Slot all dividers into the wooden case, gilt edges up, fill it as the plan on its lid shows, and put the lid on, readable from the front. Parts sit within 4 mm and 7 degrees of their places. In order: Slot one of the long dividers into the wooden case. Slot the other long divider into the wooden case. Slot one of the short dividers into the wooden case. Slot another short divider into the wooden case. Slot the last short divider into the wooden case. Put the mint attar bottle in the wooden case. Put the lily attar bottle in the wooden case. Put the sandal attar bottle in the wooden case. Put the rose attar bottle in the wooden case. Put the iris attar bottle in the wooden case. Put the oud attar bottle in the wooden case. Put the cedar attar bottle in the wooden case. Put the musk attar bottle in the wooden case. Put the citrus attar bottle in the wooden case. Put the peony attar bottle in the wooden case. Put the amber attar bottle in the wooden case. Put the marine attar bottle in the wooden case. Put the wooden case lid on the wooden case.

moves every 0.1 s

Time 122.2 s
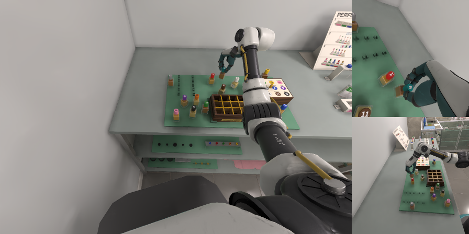C555 R566619408500600500455500589012t515534625i524560626m507561625r490540558l479540553e568595312

R507477479500519499500
R509480473500519500500m500494497r500501499l500501499
R511484469500519500500m500493497
R513488466500519500500r500502499
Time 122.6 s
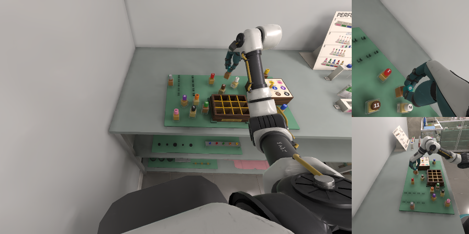C555 R570612399500600501479499598010t516535625i523558625m506562626r490541557l478542551e574601305

R513492465500519500500
R513495465500519500500
R513497466500519500500
R513499465500520500500
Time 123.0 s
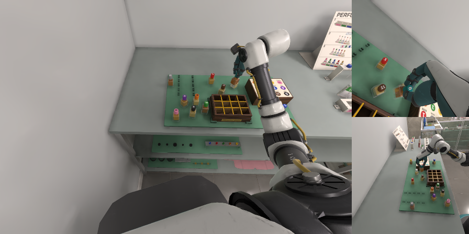C555 R574610387501600501502499600010t516535625i523558625m506562626r490542556l478542551e585605294

R512501467499519501500
R511502468499519501500t499512496i500496499
R510503472500519500500
R509504476500519500500
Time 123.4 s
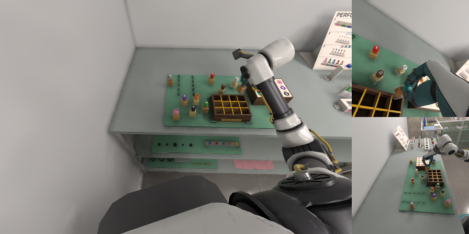C555 R580611373500600501531499595010t516535625i524558625m506562626r490542556l478542551e596603283

R506504481500518500500
R503504488499516500500
R501503493499512500500
R500501497
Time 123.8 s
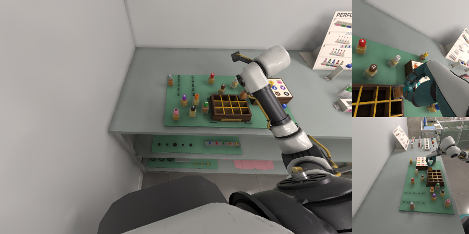C555 R582614368500600500551500586010t516535625i524558625m506562626r490542556l478542551e594606281

hold
hold
hold
Rt498512496m500491496
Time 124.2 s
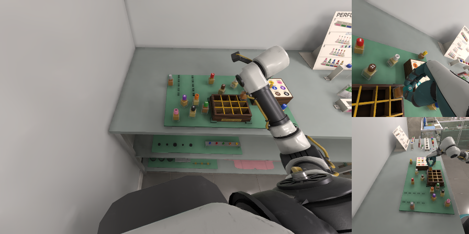C555 R582614368500600500552500585010t516535625i524558625m506562626r490542556l478542551e594606281

R498498500
hold
hold
R499499500
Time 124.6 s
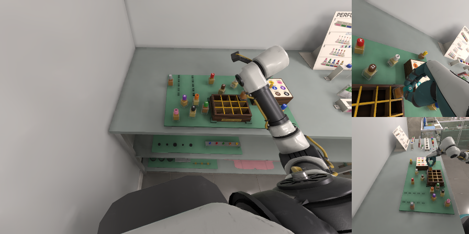C555 R582614368500600500552500585010t514535625i524557625m506562626r490542556l478542551e594607281

hold
hold
R498498500501506499500
R498498500501511499500
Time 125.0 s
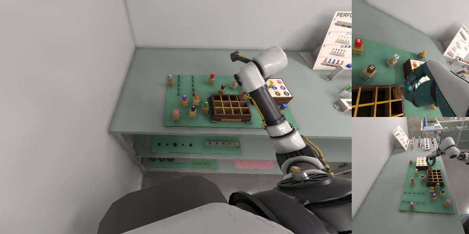C555 R582614368501600501556499583010t514535625i524557625m506562626r490542556l478542551e592608282

R497499500502514499500
R497499500501513499500
R498500500501509499500
R499501499
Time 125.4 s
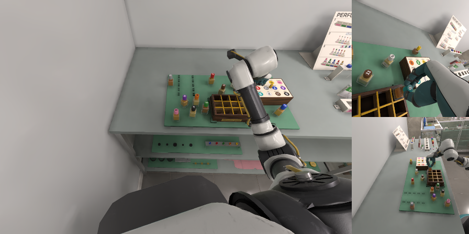C555 R581615368502600502568497574010t514535625i524557625m506562626r490542556l478542551e582613286

R499505499
R499509499
R499507499
hold
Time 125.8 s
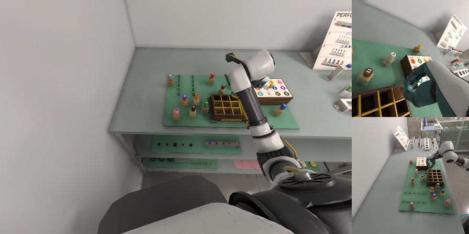C555 R581618368502600502568497573010t514535625i524557625m506562626r490542556l478542551e581615284

hold
R499498499
hold
R499503499
R499511499t500512496i499498499m500490495
R499518499
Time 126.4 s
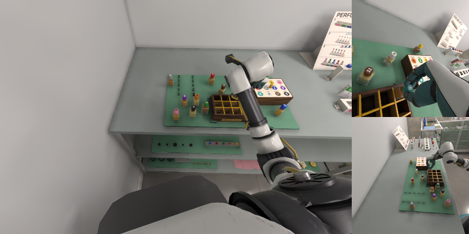C555 R581620368502600502568497574010t514535625i524557625m506562626r490542556l478542551e581615283

R499518499
R500512499m499492496
R500505499
Rt500511497
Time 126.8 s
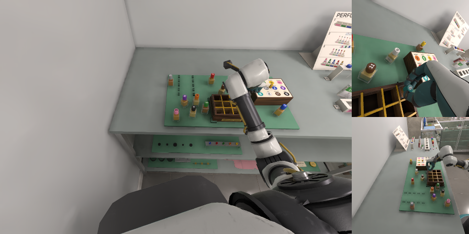C555 R581625369502600503568497574010t515535624i524558625m506562625r490542556l478542551e580617281

R500502499m500491496
hold
Rt500509497m500493497
Rt500503499i500499500m500498499
Rt500499500i500501500m500501500
Rt500497500i500504500m500503500
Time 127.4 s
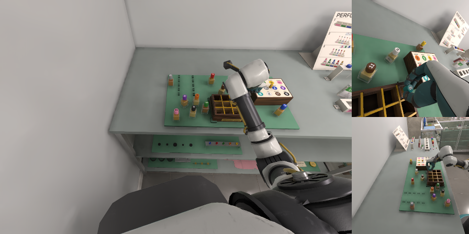C555 R582625369502600502568497574013t515533625i524559625m506563625r490542556l478542551e580617281

Rt500496500i500505500m500505500
hold
Rm499500500
Rt500498500i500502500m500498500r500498502l500499501
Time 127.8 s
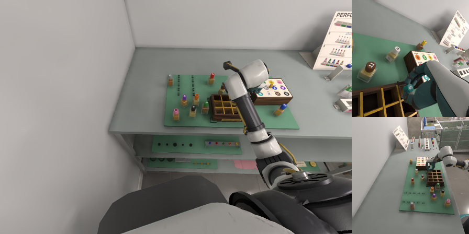C555 R581626368502600502568497574020t515530624i524563625m506567625r490542556l478542551e580617281

R499496499r500498506l500499503
R499490499l500499503
R499483499500498500500i500501500m500500501l501498505
R499479500500492500500r500500502l500499503
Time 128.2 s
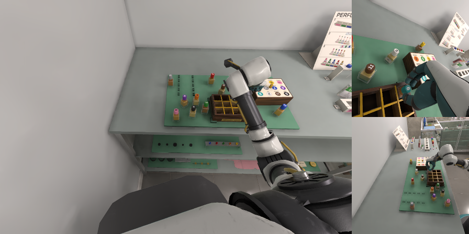C555 R581622368502600502566497575021t515528624i524565625m506565625r490540562l478539556e581616282

R500479502499486500500r500500502l500500503
R500480505499482500500r500500502l500500502
R499481508499481500500r500500502l501499502
R499483513500481500500r500500502l501500501
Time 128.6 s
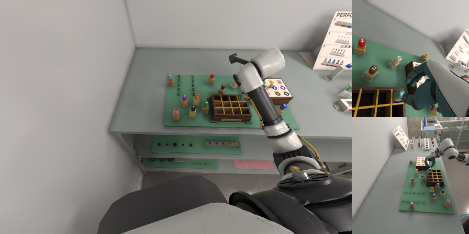C555 R581615371502600501547498588022t515528624i524565625m506565626r490540565l479539559e590609282

R499486517500481500500l501500501
R500491522500481500500r500500501l500500501
R500496526500481500500
R500500529500481500500
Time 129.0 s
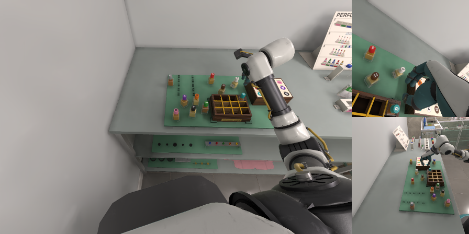C555 R582613380501600501522499598022t515528624i524565625m506565626r490540566l479539560e594604286

R499503529500480501500
R499506527500481501500
R500507526500481500500
R500509523500481500500
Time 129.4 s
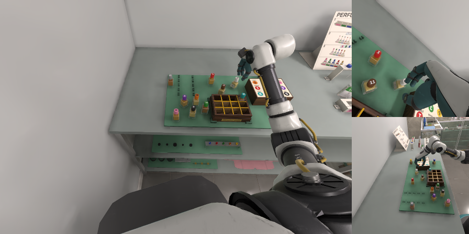C555 R582616391501600500496500600022t515528624i524565625m506565626r490540566l478539560e588602294

R500508520500481500500
R500509515500481500500
R500507512501481500500
R500507508501482500500
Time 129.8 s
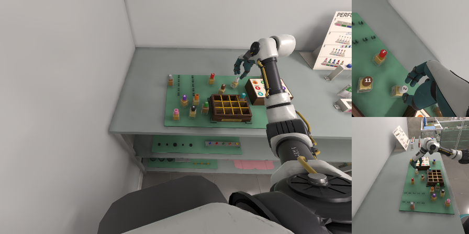C555 R582620398500600500470500595022t515528624i524565625m506565626r490540566l478539560e585599300

R500505505500485500500
R499502501500491500500
hold
hold
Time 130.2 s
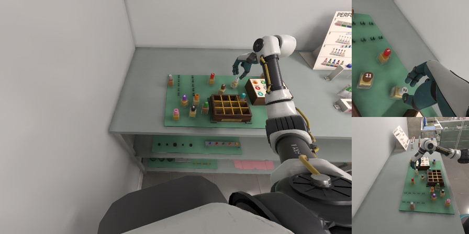C555 R582621399500600500460500591022t515528624i524565625m506565626r490540566l478539560e584597302

hold
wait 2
R500498498
hold
hold
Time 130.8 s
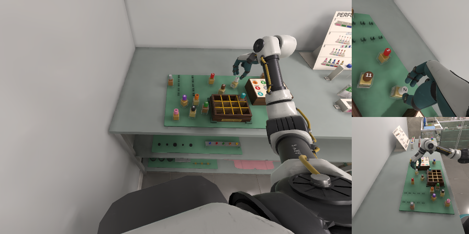C555 R583621398500600500460500592022t515528624i524565625m506565626r490540566l478539560e584597302

hold
R500504498500501500500t500497500i500503500m500503500
R500510498
R500515498
R499513499
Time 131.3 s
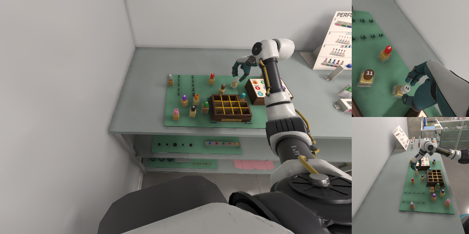C555 R583625398500600500461500592027t515526624i524568625m506568626r490540566l478539560e584598301

R499509499
hold
hold
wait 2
Rt500506500i500496500m500494500
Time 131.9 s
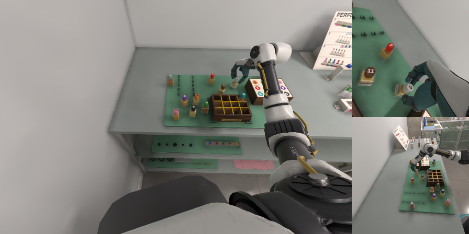C555 R583628398500600500461500592028t515525624i524568625m506568626r490540566l478539560e584599300

hold
Rt500506500i500496500m500494500
Rt500505500i500496500m500494500
Rt500505500i500496500m500494499
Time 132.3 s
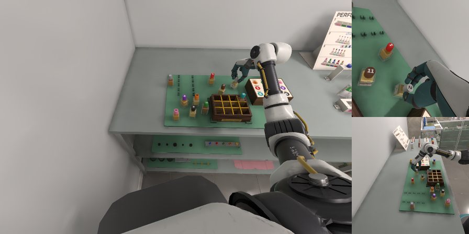C555 R583628398500600500461500592015t515532625i524563625m506561626r490540566l478539560e584599300

Rt500500499i500495500m500499499
Rt500500499i500495500
Rt500505499i499500500m500497499
Rt501511498i499499499m500495499r500500499l500500499
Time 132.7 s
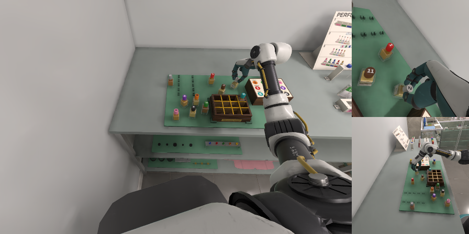C555 R583627398500600500461500592013t515532624i524560626m506560625r490540566l478539560e584599300

Rt501512497m500494498r500500497l501500497
Ri499496499
R499497499t501509498r500500497l501501497
R499495499r500500497
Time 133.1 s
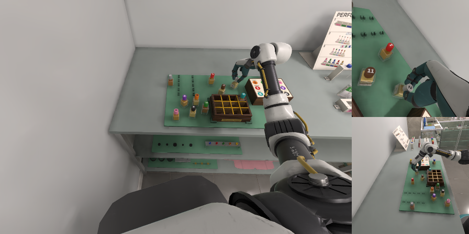C555 R583627398500600500461500592011t515534625i524561626m507560626r490540563l479539557e584599300

R499488498r500500497l500500498
R499480498500498500500r500500497l500500498
R499472496500492500500
R497469492500486500500t500510497r500501497l500501498
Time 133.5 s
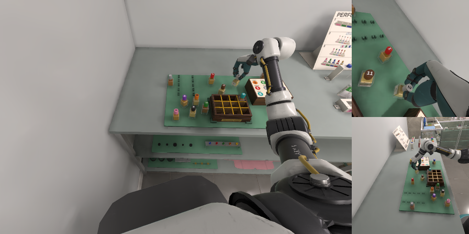C555 R583622398500600500457500590011t515534625i524561626m507559626r490540559l479540554e585597302

R494465482500482500500t500511496i499495498m499494497l500501498
R490465472500480500500t500512496i499494498
R488469462500480500500t501512496i499493497r500501499l500501499
R486478457500480501500i499491497m500497499l500501499
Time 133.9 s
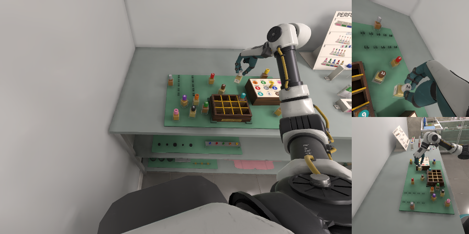C555 R580609389500600501436500576009t514535624i524562626m506556624r490541557l478541552e593592298

R485489453500479501500t502511497r499501499
R484499454500479501500
R486509461500480501500
R488515470499480501500
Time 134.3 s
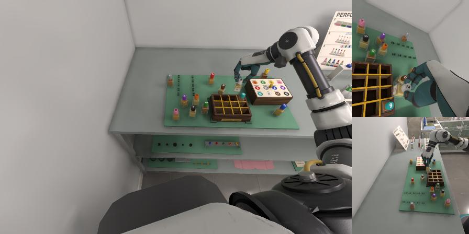C555 R574608372500600501417499556009t514535624i525562626m506556624r490542556l478542551e608584286

R493516483499482501500
R496512493500486501500
R498507498500492500500
hold
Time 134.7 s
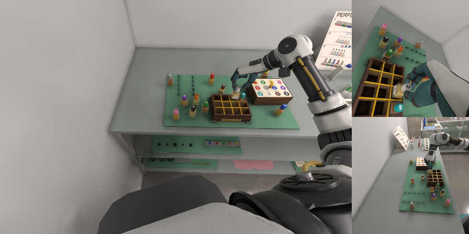C555 R572614368499600501408499538009t514535624i525562626m506556624r490542556l478542551e608585285

hold
R500497498500500500500
hold
Ri498490497m500499500r500501499
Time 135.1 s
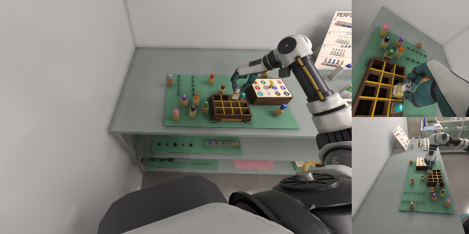C555 R572614368499600501407499538009t514535624i525562626m506556624r490542556l478542551e608585285

R500499501499499500500
R500499503497497501500
R500499504496495501500
R500499504495494501500
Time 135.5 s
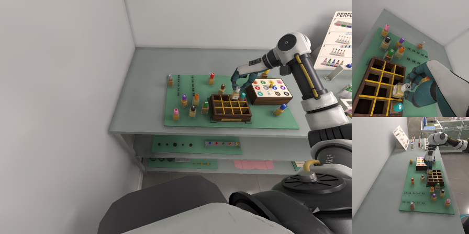C555 R573614369498600497406499534009t514535624i525562626m506556625r490543556l478542551e604588289

R499500503496496501500
hold
R499502499499499500500t504510497
R500506498
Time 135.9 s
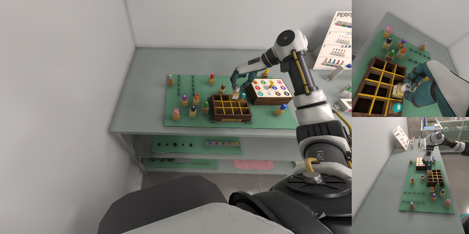C555 R572615370497600494405499531009t514535624i525562626m506556625r490543556l478542551e600590292

R499513498
R499518499
R499520499
R499518499
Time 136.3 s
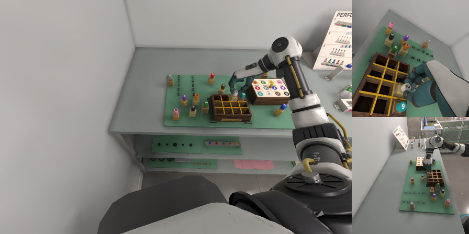C555 R572622370497600493405499530009t515535624i525562626m506556624r490543556l478542551e598593292

R499513498
hold
hold
hold
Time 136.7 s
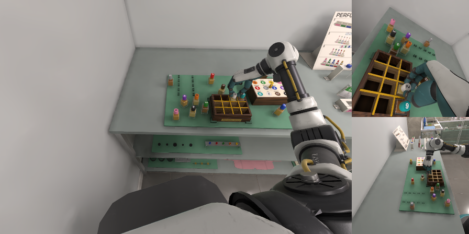C555 R573625370497600493405499530009t515535624i525562626m506555624r490543556l478542551e598594291

hold
Rt501508498i498493498m500500501
Rt500503499i499498499m501500500
Rt500499500i500501500m500501500
R499501500t500497500i500503500m500503500
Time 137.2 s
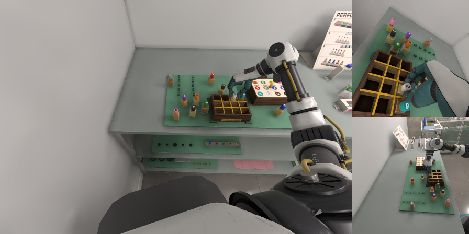C555 R573625370497600493405499530011t515534624i525564626m506556624r490543556l478542551e598594291

Rt501495500i500505500m499506500
Rt500494500m500508500r500500503l501498502
Rt500496500i499500500r500499504l501497503
Rm501504501r500498507l500498505
